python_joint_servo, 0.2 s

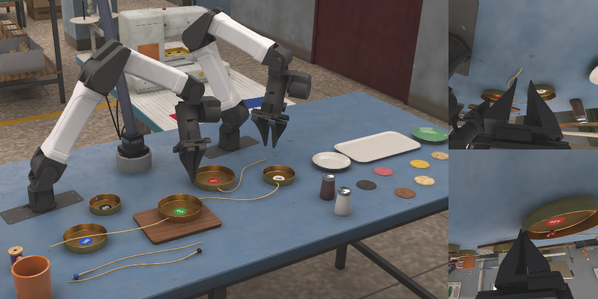R joints 81 35 84 69 126 102, 188 72 18, 56 -22 -80, 33 94 -2, 2. L joints -30 -28 141 70 66 -97, 195 345 50, 16 -37 -92, 91 40 0, 24. Camera 1367 -749 782, -71 56 -43, 61 79 1
right.servo_j([1.408, 0.610, 1.472, 1.211, 2.205, 1.784])
right.gripper.move(0.002)
left.servo_j([-0.523, -0.483, 2.457, 1.213, 1.158, -1.687])
left.gripper.move(0.024)

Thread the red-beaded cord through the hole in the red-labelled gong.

right.servo_j([1.411, 0.646, 1.416, 1.255, 2.203, 1.824])
right.gripper.move(0.000)
